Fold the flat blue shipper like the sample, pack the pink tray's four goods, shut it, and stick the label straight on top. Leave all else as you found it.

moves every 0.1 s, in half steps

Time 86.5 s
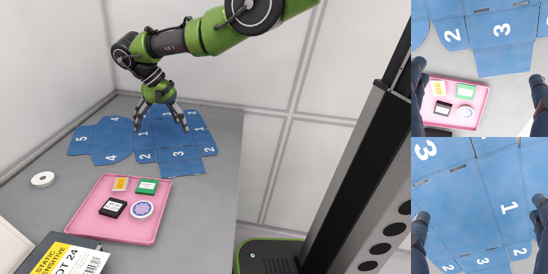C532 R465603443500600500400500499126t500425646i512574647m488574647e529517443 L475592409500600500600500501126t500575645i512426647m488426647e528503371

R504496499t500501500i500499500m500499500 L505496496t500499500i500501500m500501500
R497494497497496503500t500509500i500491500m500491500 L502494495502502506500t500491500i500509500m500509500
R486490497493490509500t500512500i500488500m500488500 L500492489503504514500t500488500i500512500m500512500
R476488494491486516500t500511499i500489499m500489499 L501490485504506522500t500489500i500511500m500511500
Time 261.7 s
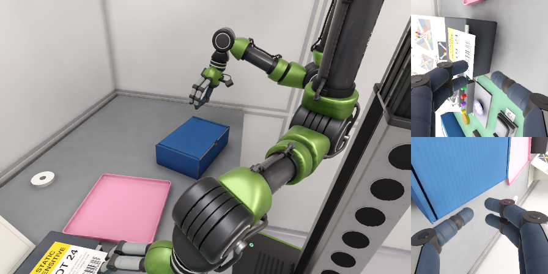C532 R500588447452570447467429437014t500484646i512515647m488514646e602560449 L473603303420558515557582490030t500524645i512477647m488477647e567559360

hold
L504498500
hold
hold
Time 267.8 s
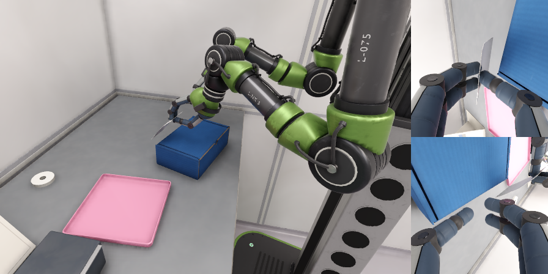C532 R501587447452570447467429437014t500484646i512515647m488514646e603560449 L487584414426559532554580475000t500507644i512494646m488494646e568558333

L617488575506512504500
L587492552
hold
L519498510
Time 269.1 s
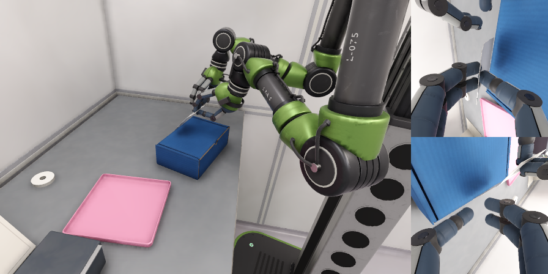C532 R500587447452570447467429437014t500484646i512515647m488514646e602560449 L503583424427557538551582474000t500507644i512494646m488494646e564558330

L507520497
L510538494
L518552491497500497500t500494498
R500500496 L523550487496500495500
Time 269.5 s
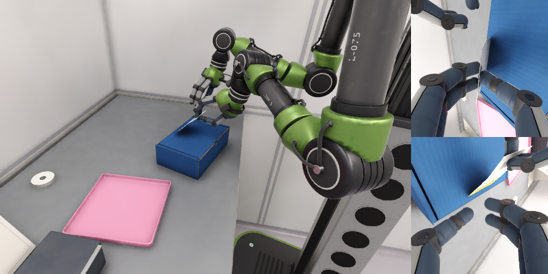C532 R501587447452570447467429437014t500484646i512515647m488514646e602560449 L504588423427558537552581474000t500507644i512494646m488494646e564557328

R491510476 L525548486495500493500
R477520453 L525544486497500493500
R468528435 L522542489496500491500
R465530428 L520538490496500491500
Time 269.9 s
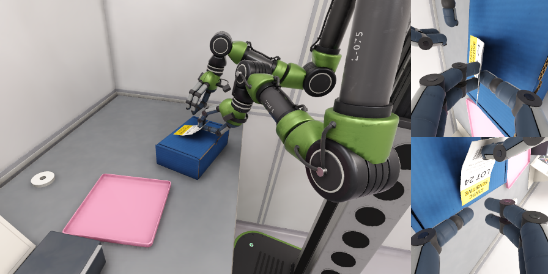C532 R497591440452570447467430437014t500484646i512515647m488514646e601560449 L508596421430562536555579472000t500507644i512494646m488494646e564557325

R465532428500498500500 L514528492497500493500
R469534433
R479538446
R488538464
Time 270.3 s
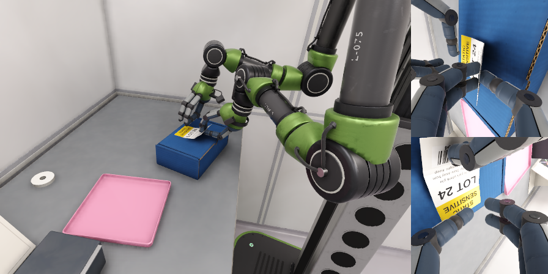C532 R492597430453570446467430437014t500484646i512515647m488514646e598560449 L509599421432564535557577471000t500507644i512494646m488494646e564556325

R496534480
R501528491
R501524497
R502520499 Lt500496498i500506497m500506497
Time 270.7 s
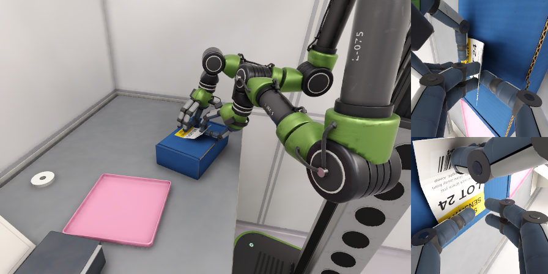C532 R491601428453570446468430437011t500487644i512515647m488514646e598560449 L509599421432564535557577471000t500507644i512494646m488494646e564556325

Lt500499499i500502499m500502499
Rt500495502 Lt500501500i500499500m500499500
R501508497t500493503 Lt500502500i500498500m500497500
Rt500491503 Lt500503500i500496500m500496500
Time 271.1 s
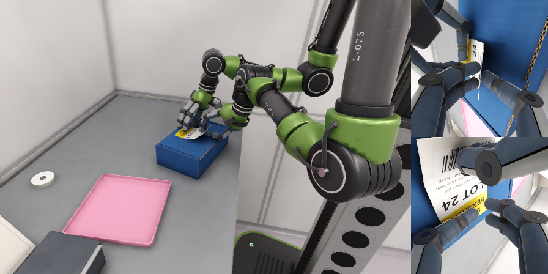C532 R492602429453570446468430437007t500490643i512515647m488514646e598560449 L509599421432564535557577471000t500509644i512492646m488493646e564556325

Rt500489504 Lt500504500i500495500m500495500
Rt500488504 Lt500512501i500489501m500489501
Rt500487504 Lt500514501
Rt500486504 Lt500513501m500492500
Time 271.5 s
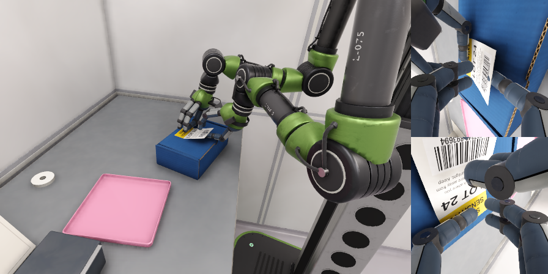C532 R492602428453570446468430437008t500489644i512515647m488514646e598560449 L509599421432564535557577471018t500519645i512484646m488484647e564556325

Rt500485505 Lt500509500i500496500m500496500
Rt500485505 L504500499i500498500
Rt500484505 L509500496t500503500
Rt500483505 L514500492t500501500
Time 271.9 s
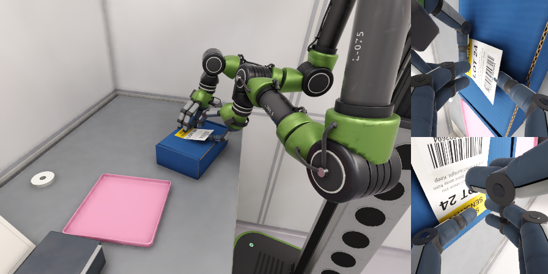C532 R492602428453570446468430437010t500488644i512515647m488514646e598560449 L509599421431564535557577471030t500527645i512480647m488480646e564556325

Rt500483505 L520500490t500500501
Rt500482505 L522500489t500499500
Rt500481505 L520500490t500499500
Rt500480505 L516498492t500499500
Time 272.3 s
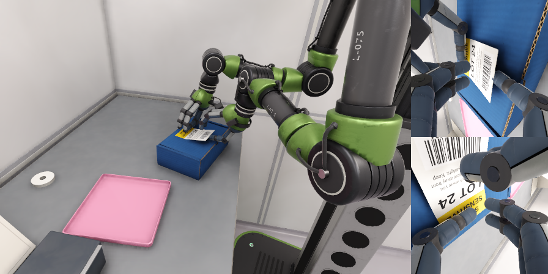C532 R492601428453570446467429437010t500488644i512515647m488514646e598560449 L511599420431563535557577472027t500524646i512480647m488480646e564556323

L512498493t500499500
Rt500479505 L510498494t500499500
Rt500479504 Lt500498499
Rt500479504 L502500499
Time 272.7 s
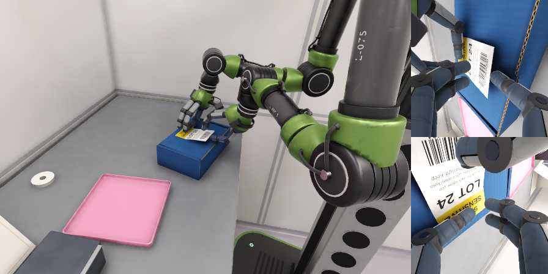C532 R492601428453570446468429437012t500486645i512515647m488514646e598560449 L513599419432564535557577471025t500522645i512480647m488480646e564556322

Rt500478504 Lt500498500
L502500499
L502500499
Rt500478504 L504500499
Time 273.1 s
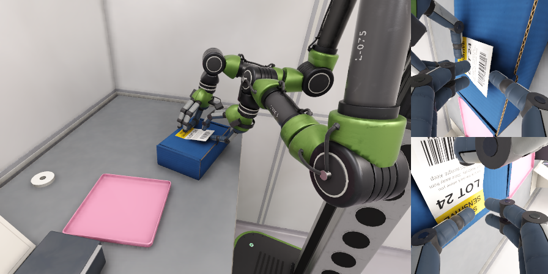C532 R492601428453570446468429437012t500485645i512515647m488514646e598560449 L513599419432564535557577471024t500521646i512480647m488480646e564556322

L514498492
Rt500477505 L525498486
L538496481
L540496480
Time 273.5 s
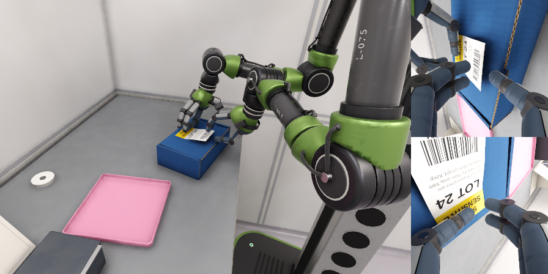C532 R491601428453570446468429437013t500485645i512515647m488514646e598560449 L517599417432564535557577471024t500521646i512480647m488480646e563555319

L531496486
Rt500477504 L516498492
hold
Rt500476504
hold
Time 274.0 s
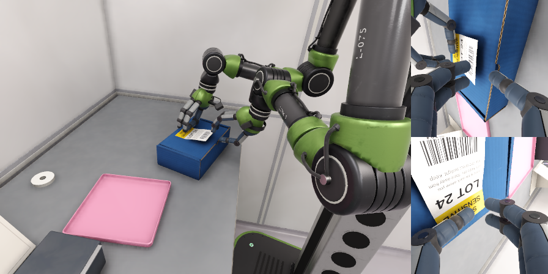C532 R491601428453570446468429437013t500485645i512515647m488514646e598560449 L520598415431564535557577471024t500521646i512480647m488480646e561554316

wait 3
L497502503
L498502505
Rt500476504
Rt500475504
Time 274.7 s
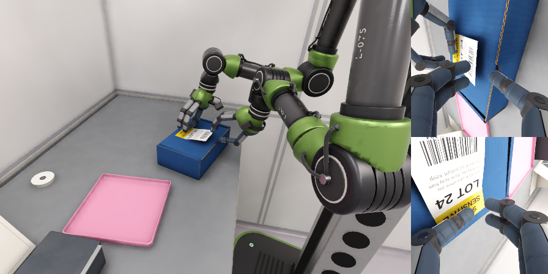C532 R491601428453570446468429437013t500484645i512515647m488514646e598560449 L520598415432564535557577471024t500521646i512480647m488480646e562554316

hold
hold
L508502477t500498500i500501500m500501500
L515504456t500494498i500504499m500503499
L510512432t500498500i500501500m500501500
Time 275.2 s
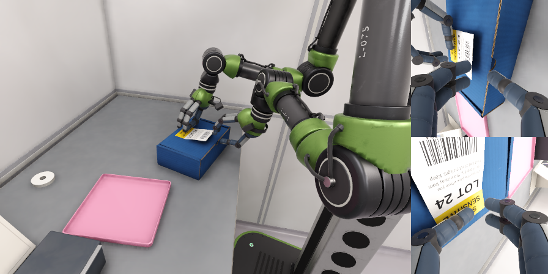C532 R491601428453569446468429437013t500484645i512515647m488514646e598560449 L522599411432564535557577471019t500518645i512482646m488482646e562553313

L498522423t500495498i500504499m500504499
L488538425t500500501i500502501m500502501
L483552436t500498500i500502500m500501500
R501512504t500475505 L485566450t500495499i500504499m500504499
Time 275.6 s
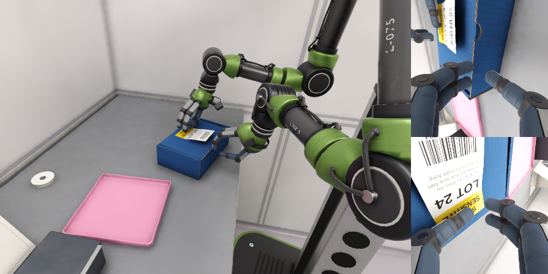C532 R491601428452570446468429437014t500484645i512515647m488514646e598560449 L520604400432564535557577471016t500516645i512484647m488483646e566547302

R501510504 L484574465t500501500i500501500m500501500
L481558484i500499501
R506512504t500476504 L476536499i500498501
R516512498 L481516505i500499500
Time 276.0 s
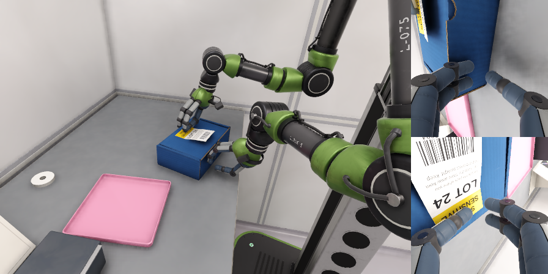C532 R491600427452569446468429437015t500482646i512515647m488514646e597560449 L518613396431564535557577471015t500517645i512484647m488484646e572546302

R531514490t500478503
R543514483
R551514478t500479503
R554514474t500480503 Lm500499500
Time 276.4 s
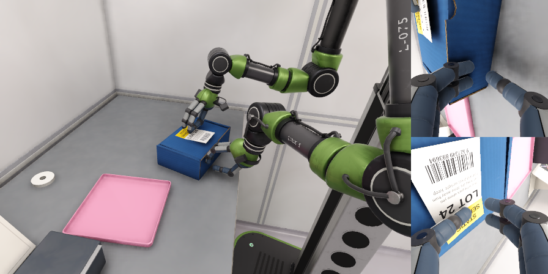C532 R496600425452569446468429437017t500481647i512515647m488514646e602560449 L516614397432564535557577471015t500517645i512485646m488485646e573546303

R553516475t500481503
R553516475
R553516475t500482503 Li500499500
R553514475t500483503 Lm500499501
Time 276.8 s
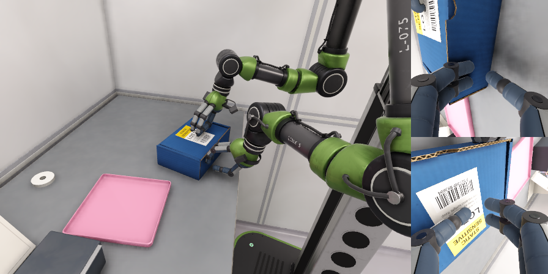C532 R504600422452569447468429437017t500481647i512515647m488514646e609560449 L516614397432564535557577471015t500517645i512485646m488485646e573546303

R553514475t500484503
R551514476
R549510477t500480502i500504500m500505501
R539492485t500479501i500505500m500506500
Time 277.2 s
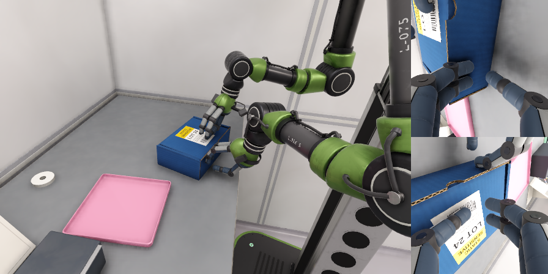C532 R511600418452569446468429437020t500479646i512517647m488516647e616559451 L516614397432564535557577471016t500517645i512484646m488484647e573546303

R528472500t500480501i500504500m500504500 L502498499t500504500i500494501m500494500
R522458528t500474499i500510500m500510500 L512490487i500493501m500493500
R522452556t500479498i500509500m500509500 L523480472t500504500m500493500
R525452585t500492499 L522470457499500498500t500509501i500490500m500489500
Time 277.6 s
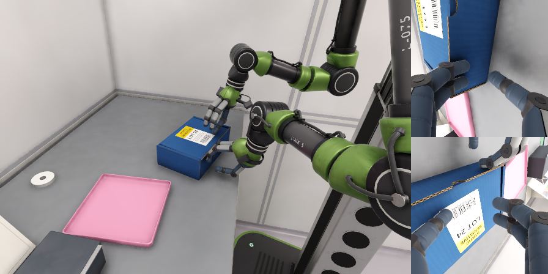C532 R514594423453570446468430437055t500454646i512526647m488526647e619559451 L518612394432564535557577471026t500521645i512478647m488478647e572545301

R529454602t500511500 L511464446497500497500i500493500m500493500
R533456612t500516500 L487456439495500493500t500506500
R533458612t500514500 L466452436495500491500
R531460612 L452450433495500491500
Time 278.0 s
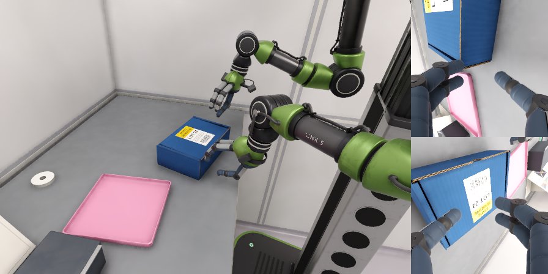C532 R519587440453570446468429437042t500469646i512528647m488528646e622558446 L516605384434568534560574469040t500529645i512472647m488472647e584540298

R531462612 L448450432495500491500
R525470591500500500500 L456460446497500493500
R515482556 L472476466
hold
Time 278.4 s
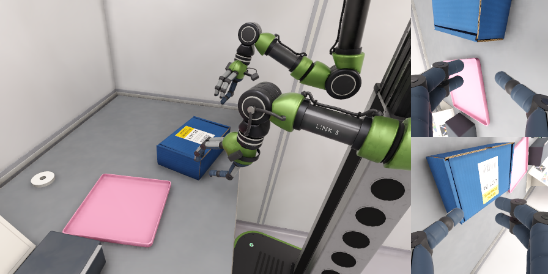C532 R523582454453569446468429437040t500471646i512528647m488528646e619558442 L510599376437571533563571468040t500529645i512472647m488472647e605540316

L495498493
hold
hold
hold
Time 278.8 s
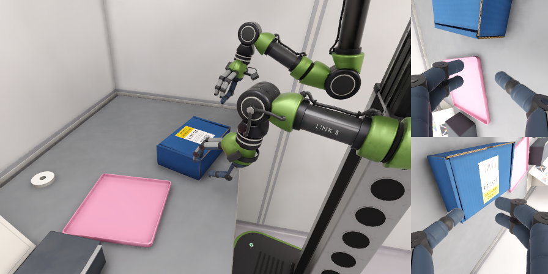C532 R523582454453570446468429437040t500471646i512528647m488528646e619558442 L509599376437571533563571468040t500529645i512472647m488472647e606540318

hold
R499500503 L502500499
R498500501
R498500501
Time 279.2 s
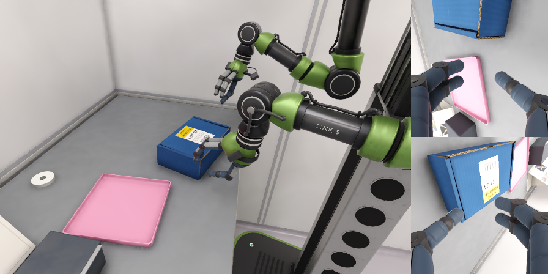C532 R523582454453570446468429437040t500471646i512528647m488528646e619558442 L509599376437571533563571468040t500529645i512472647m488472647e606540318

hold
hold
hold
hold
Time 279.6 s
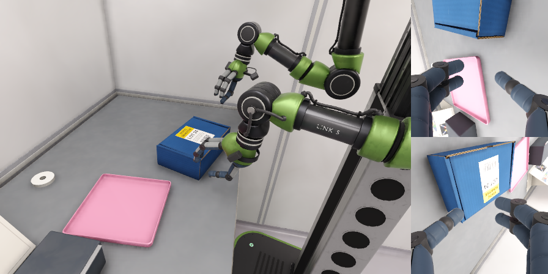C532 R522582454453570446468429437040t500471646i512528647m488528646e619558442 L509599376437571533563571468040t500529645i512472647m488472647e606539318

hold
hold
hold
hold
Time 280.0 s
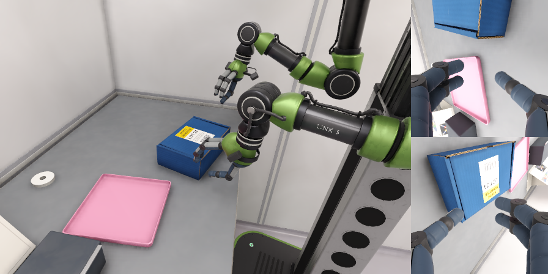C532 R522582454453570446468429437040t500471646i512528647m488528646e619558442 L509599376437571533563571468040t500529645i512472647m488472647e606539318

done
